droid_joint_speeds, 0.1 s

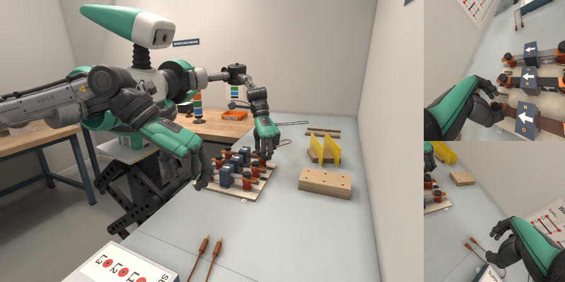R joints 117 92 -93 122 90 -66 11, 462 -325 990, -1 0 -100, 94 35 -1, 32, tips 15 23 124, 24 71 125, 7 71 126, -10 40 66, -22 39 59. L joints 104 57 -102 116 81 -48 13, 485 102 868, -3 3 -100, -64 77 5, 35, tips 21 -22 125, 24 -71 125, 7 -71 125, -10 -40 66, -22 -39 59. Torso joints 200. Base. Camera 701 -630 1216, -47 81 -36, 88 48 -6

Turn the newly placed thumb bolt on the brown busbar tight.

[0.00, 0.00, 0.00, 0.01, 0.00, 0.00, 0.01, 0.66, 0.000, 0.000, 0.000, 0.000, 0.000, 0.000, 0.000, 0.000, 0.000, 0.000, 0.000, 0.000, 0.000, 0.000, 0.000, -0.05, 0.25, 0.00, 0.22, -0.27, 0.19, 0.27, 0.61, -0.017, -0.025, -0.005, 0.000, 0.000, 0.000, 0.000, 0.000, 0.000, 0.000, 0.000, 0.000, 0.000, 0.000, 0.000, 0.000, 0.000, 0.000, 0.00]
